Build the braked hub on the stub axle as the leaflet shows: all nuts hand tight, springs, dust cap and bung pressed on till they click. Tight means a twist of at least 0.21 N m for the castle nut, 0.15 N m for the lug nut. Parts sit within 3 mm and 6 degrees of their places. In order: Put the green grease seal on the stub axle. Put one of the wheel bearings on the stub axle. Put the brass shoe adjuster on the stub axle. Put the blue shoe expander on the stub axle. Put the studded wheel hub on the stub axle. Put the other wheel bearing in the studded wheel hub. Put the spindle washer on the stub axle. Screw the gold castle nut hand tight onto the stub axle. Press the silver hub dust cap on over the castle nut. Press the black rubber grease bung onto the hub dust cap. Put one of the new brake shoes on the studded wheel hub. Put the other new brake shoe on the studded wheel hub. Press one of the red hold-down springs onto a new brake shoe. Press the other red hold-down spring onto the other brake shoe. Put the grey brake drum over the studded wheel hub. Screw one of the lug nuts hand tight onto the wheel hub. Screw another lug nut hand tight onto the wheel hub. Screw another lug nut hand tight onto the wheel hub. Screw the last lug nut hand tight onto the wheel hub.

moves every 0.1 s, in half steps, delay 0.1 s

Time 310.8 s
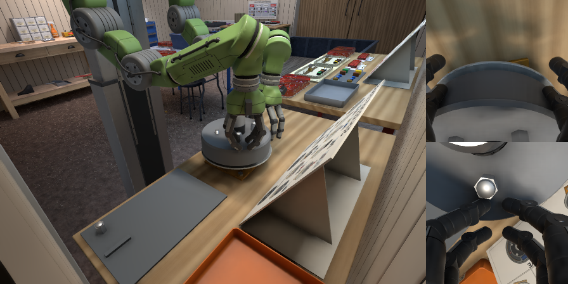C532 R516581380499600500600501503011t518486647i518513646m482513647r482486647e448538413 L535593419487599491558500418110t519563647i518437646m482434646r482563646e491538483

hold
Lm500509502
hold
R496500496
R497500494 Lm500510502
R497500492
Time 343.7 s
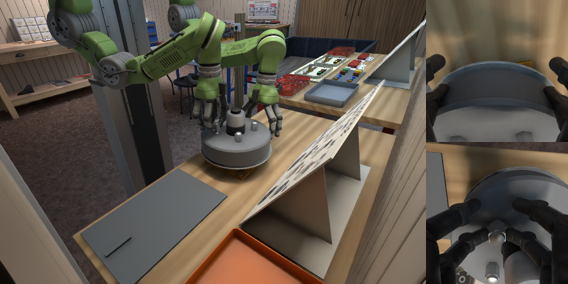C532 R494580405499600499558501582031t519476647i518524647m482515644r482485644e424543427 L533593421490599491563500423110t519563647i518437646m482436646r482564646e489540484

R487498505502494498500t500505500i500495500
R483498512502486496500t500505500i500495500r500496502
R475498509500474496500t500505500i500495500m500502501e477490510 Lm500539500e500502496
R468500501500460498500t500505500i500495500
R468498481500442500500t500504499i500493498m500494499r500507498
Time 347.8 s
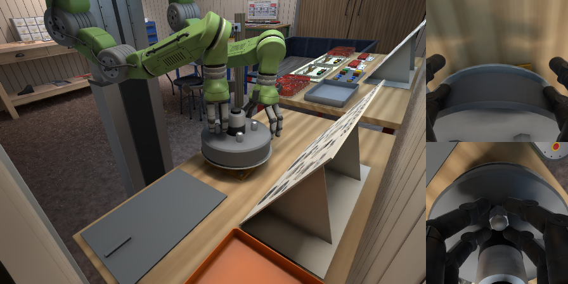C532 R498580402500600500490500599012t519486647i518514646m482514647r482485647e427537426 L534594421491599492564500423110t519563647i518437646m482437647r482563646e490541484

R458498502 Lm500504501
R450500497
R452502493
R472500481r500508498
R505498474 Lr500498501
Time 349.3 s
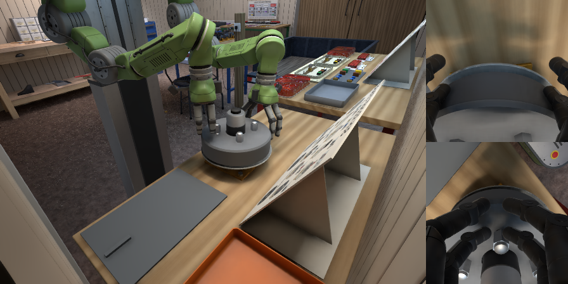C532 R491580400500600500488500599012t519486647i518514646m482515646r482486647e420538427 L533594421491599492564500423110t519563647i518437646m482437647r482564647e490541484

R546496523m500495499
R497498528m500493499 Lm500505501r500496500
R446498517m500498500
R428498495 Lm500507501
R448502477r500505499 Lr500498501
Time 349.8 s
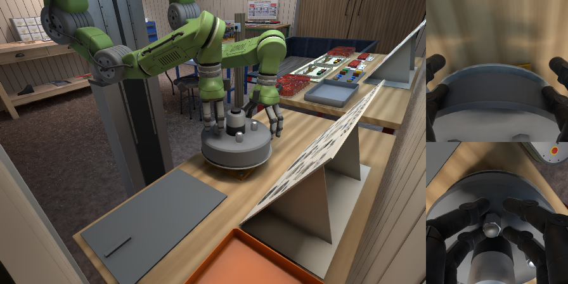C532 R493580403500600500488500599012t519486647i518514646m482514647r482479648e424537427 L534594421491599492564500423110t519563647i518437646m482436646r482562646e490541484

R495500471r500508498 Lm500507501
R548500483r500502499
R566500505
R546496523
R499500528m500493498r500500501 Lm500505502
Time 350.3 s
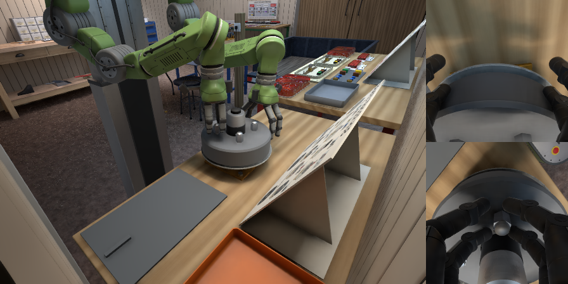C532 R498580401500600500488500599012t519486647i518514646m482517647r482486646e427537426 L534594421491599492564500423110t519563647i518437646m482437646r482563646e490541484

R446500517m500498499 Lr500497501
R426498494
R448502477r500505498 Lm500508502
R497500472r500508497
R548500483r500502499
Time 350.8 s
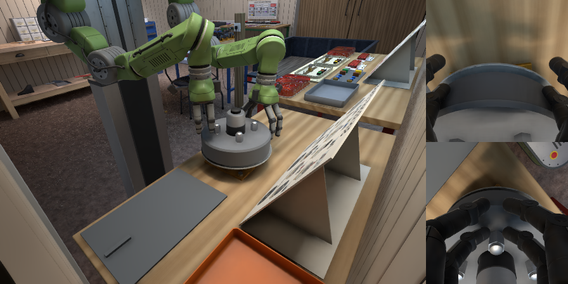C532 R489580401501600500488500599012t519486647i518514646m482514646r482485647e419538428 L533593421491599492564500423110t519563647i518437646m482437647r482563647e490541484

R566500503
R546496521 Lm500506501
R499500528m500493498
R446498517m500498500 Lr500497500
R428498495
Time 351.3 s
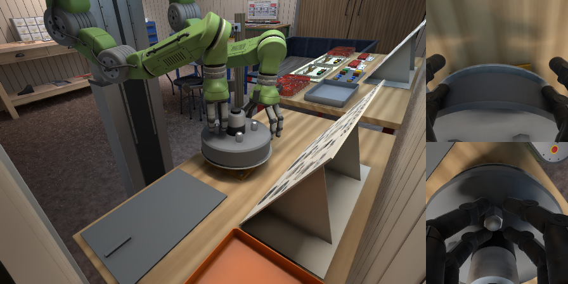C532 R498580403500600500488500599012t519486647i518514646m482514646r482486646e427537426 L534594421491599492564500423110t519563647i518437646m482436647r482562647e490541484

R448502477 Lr500498500
R495500471r500507498 Lr500499500
R548500483r500502499
R566500505
R548496523
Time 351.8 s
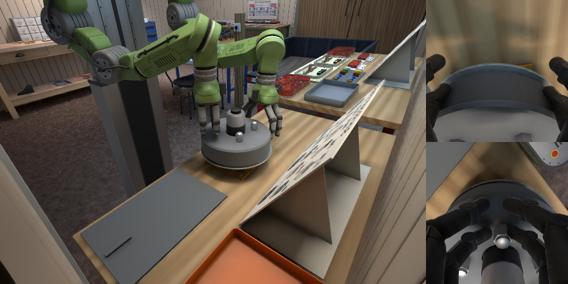C532 R494580400500600501488499599012t519486647i518514646m482522649r482486646e423538426 L533594421491599492564500423110t519563647i518437646m482438647r482564646e490541484

R499500528m500492498
R446500517m500498499 Lm500506501
R426498494r500500501 Lm500507501
R448502477m500501500
R497500472500500500500r500508498 Lm500507501
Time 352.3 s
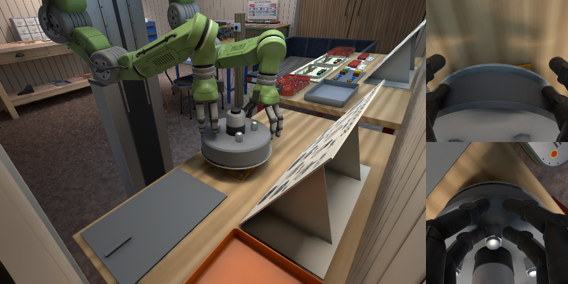C532 R489580402500600500488500599012t519486647i518514646m482513646r482482648e420538428 L534594421491599492564500423110t519563647i518437646m482437647r482563646e490541484

R548500483r500502499
R566500503 Lr500497501
R546496521 Lm500505501
R499500528m500492498
R446500517m500497499 Lr500497501
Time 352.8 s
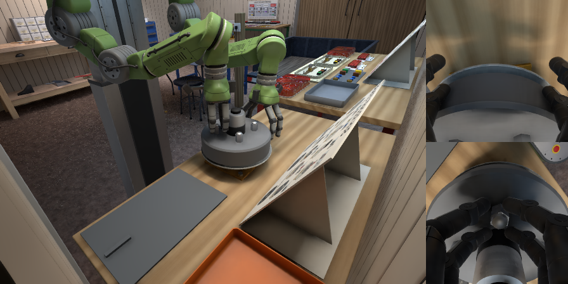C532 R499581403500600500488500599012t519486647i518514646m482516647r482486646e428537426 L534594421491599492564500423110t519563647i518437646m482437646r482563647e490541484

R426498494m500499500e442498516 Le500502498
R448500477
R483498470r500507498 Lr500498500
R500500478r500502499 Lr500498500
Rr500501500
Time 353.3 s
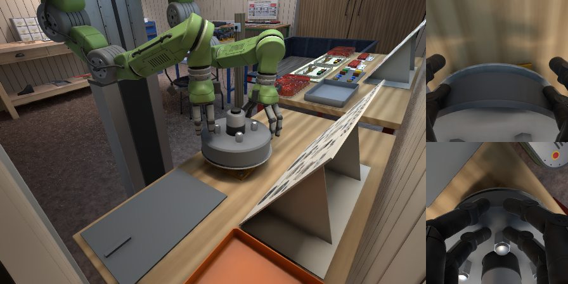C532 R489580399500600500488500599012t519486647i518514646m482514647r482486646e419537428 L534594421491599492564500423110t519563647i518437646m482438647r482563647e490541484

hold
hold
hold
hold
hold
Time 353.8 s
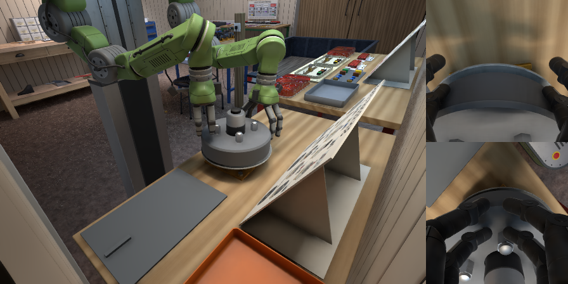C532 R489580399500600500488500599012t519486647i518514646m482514647r482486646e420537427 L534594421491599492564500423110t519563647i518437646m482437646r482563647e490541484

R498498502
R498498502
Lm500507502
hold
R500500500
R526502501500502500500
R558502506500504500500
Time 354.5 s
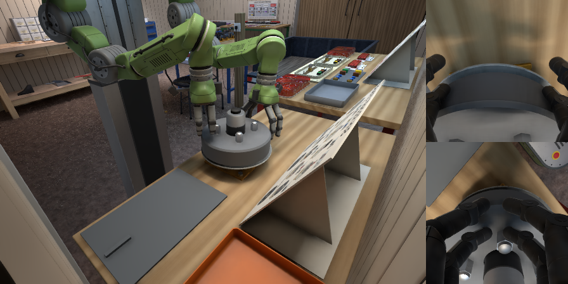C532 R490580399500600500488500599012t519486647i518514646m482514647r482486646e420537427 L534594421491599492564500423110t519563647i518437646m482437647r482563647e490541484

R557498516
R527500527m500491497
R473502523 Lm500506501
R431498507m500499500
R435498485
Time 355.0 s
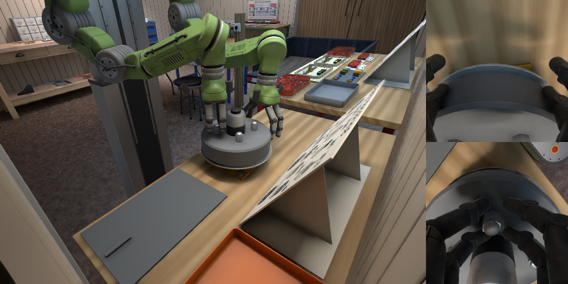C532 R497581404500600500490500599012t519486647i518514646m482514646r482486647e425537427 L534594421491599492564500423110t519563647i518437646m482436647r482562647e490541484

R467500472
R523498474
R565500491
R559500514
R527498527m500491497 Lr500497501
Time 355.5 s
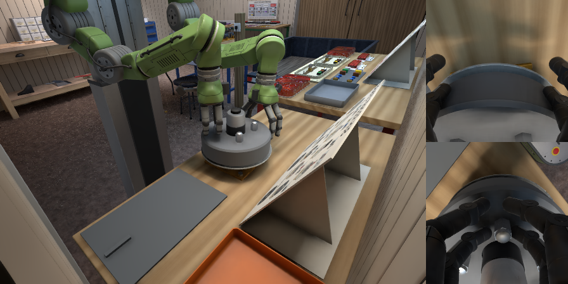C532 R497581400500600500490500599012t519486647i518514646m482520649r482486647e425537426 L533594421491599492564500423110t519563647i518437646m482438647r482564646e490541484

R471500525 Lm500506501
R429498509m500499499
R435498485
R467502470
R525500474m500501501 Lr500499500
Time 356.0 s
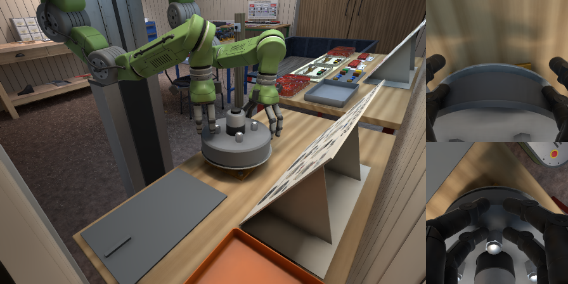C532 R489581402501600500490500599012t519486647i518514646m482514646r482484647e419538428 L534594421491599492564500423110t519563647i518437646m482437647r482563647e490541484

R565502493 Lm500506501
R559498514m500499500
R525498527m500491497 Lr500497501
R469500525m500496499
R429498507
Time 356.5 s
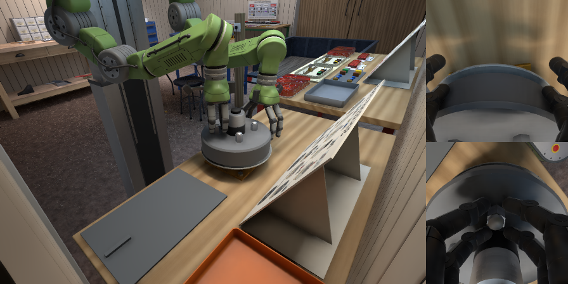C532 R498581403500600500490500599012t519486647i518514646m482514646r482486647e427537426 L534594421491599492564500423110t519563647i518437646m482436646r482562647e490541484

R435498485
R469502473 Lr500499500
R525498474
R565500491
R559498514 Lr500497500
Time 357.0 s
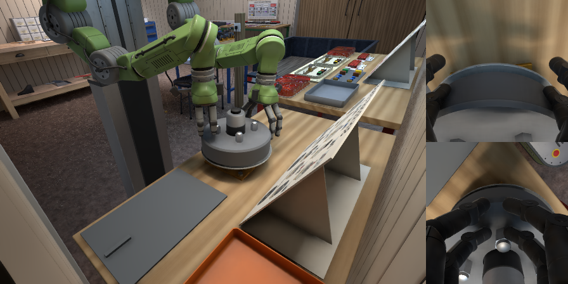C532 R492581400500600500490500599012t519486647i518514646m482519648r482486647e421538427 L533594421491599492564500423110t519563647i518437646m482438647r482564647e490541484

R527498527m500491497 Lr500497500
R471500525 Lr500497500
R429498507m500499500
R433498485
R467502472
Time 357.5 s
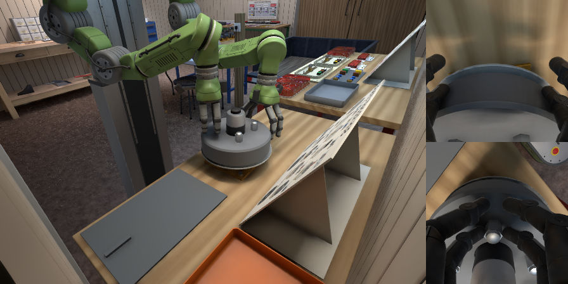C532 R491581403500600500490500599012t519486647i518514646m482514646r482481648e421538428 L534594421491599492564500423110t519563647i518437646m482436646r482562646e490541484

R525500474 Lm500508502
R565502491
R561498514 Lm500506501
R527496527m500490497
R469500525m500496498
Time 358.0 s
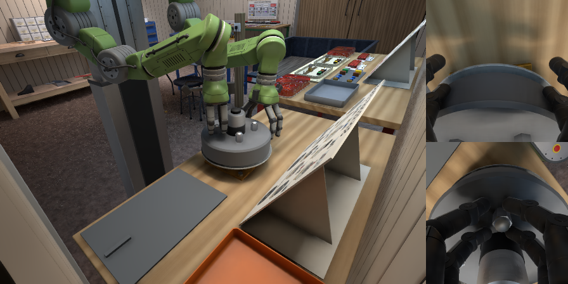C532 R498581402499600500490500599012t519486647i518514646m482516647r482486647e427537426 L534594421491599492564500423110t519563647i518437646m482437647r482563646e490541484

R429498507m500499499 Lr500498501
R435498485 Lr500499501
R465502472 Lm500508502
R495500471
hold
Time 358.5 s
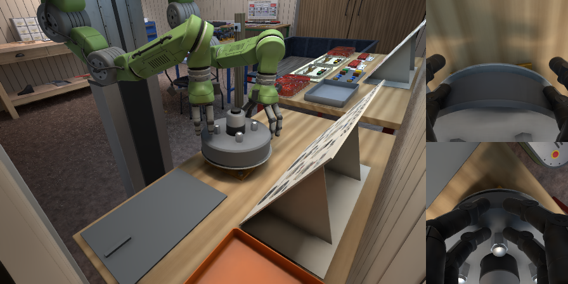C532 R488581400501600500490500599012t519486647i518514646m482514646r482486647e419538428 L533593421491599492564499423110t519563647i518437646m482438647r482564647e490541484

R500500496
hold
Rt500493500i500506500m500506500r500493500
Ri500511500m500515501r500486500
Rm500522504r500478504
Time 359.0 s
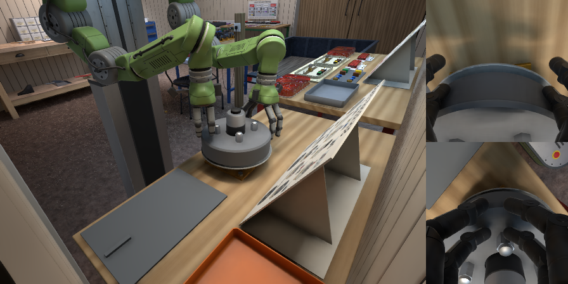C532 R489581399500600500490500599018t519482647i518516646m482516646r482483647e420538427 L534594421491599492564500423110t519563647i518437646m482437647r482563647e490541484

Rm500522503r500478503 Lm500507501
Rm500523501r500477501
Rm500523499r500477499 Lr500497500
Rm500523497r500477497
Rm500523496r500477496
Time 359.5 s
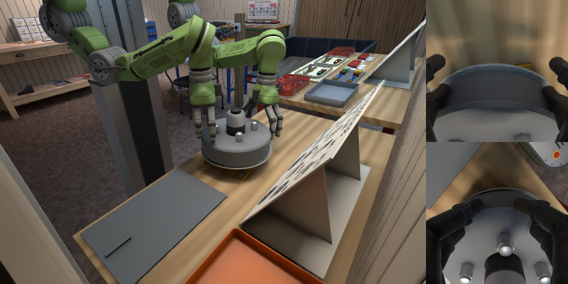C532 R489581399500600500490500599030t519479647i518525646m482551649r482449649e420538427 L534594421491599492564500423110t519563647i518437646m482437647r482563647e490541484

Rm500523494r500477494
Rm500522492r500478492
Rm500519492r500481492
Rm500514494r500485493
Rm500509496r500490495
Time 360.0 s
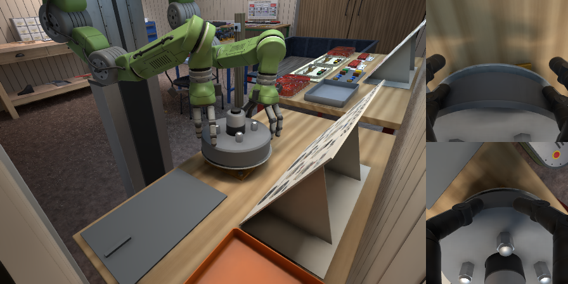C532 R489581399500600500490500599030t519479647i518525646m482581641r482419641e420538427 L534594421491599492564500423110t519563647i518437646m482437647r482563646e490541484

R496498500500498500500m500507497r500492496
R500500496500476500500m500507496r500493496
R505500492500446500500m500507496r500494496
R511500489500428500500m500506496r500494496
R515500489500426500500m500505497r500495497 Lr500498501
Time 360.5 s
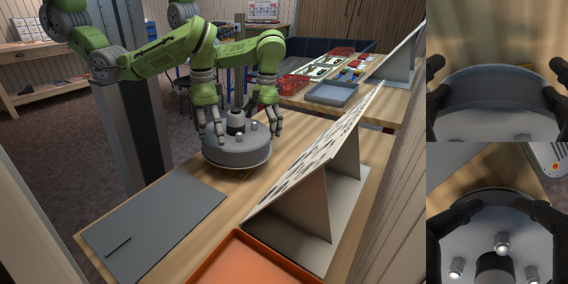C532 R490581398500600500466500594030t519479647i518525646m482595634r482404634e420537427 L534594421491599492564500423110t519563647i518437646m482437647r482563646e490541484

R520498498500448500500m500505497r500496498
R523498510r500498499
R524498519
R526498521
R526500521
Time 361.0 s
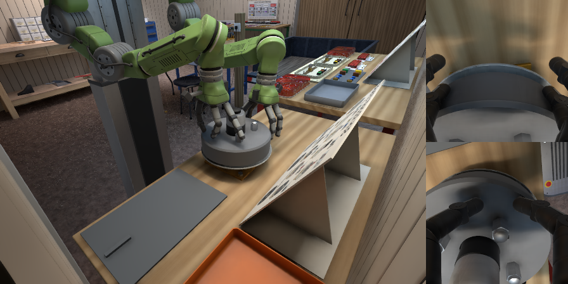C532 R496581400499600500440500580030t519479647i518525646m482601630r482399631e425535426 L534594421491599492564500423110t519563647i518437646m482437647r482563647e490541484

R524500519t500501500
R519498514 Lr500497500
R513498511
R507498507
hold
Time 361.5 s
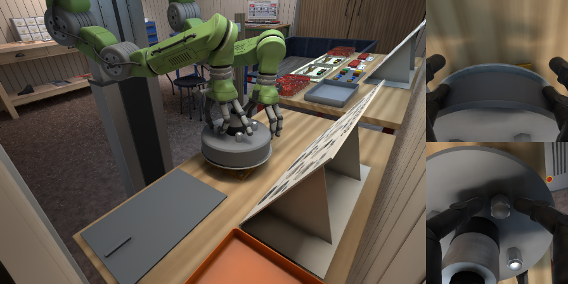C532 R502581404499600500440500580029t519480647i518525646m482601630r482399631e430535426 L534594421491599492564500423110t519563647i518437646m482437647r482563646e490541484

hold
R496500500
Rt500507499i500495500
Rt500526492i500483497
Rt500528490i500480493
Rt500526487i500480492
Rt499530483
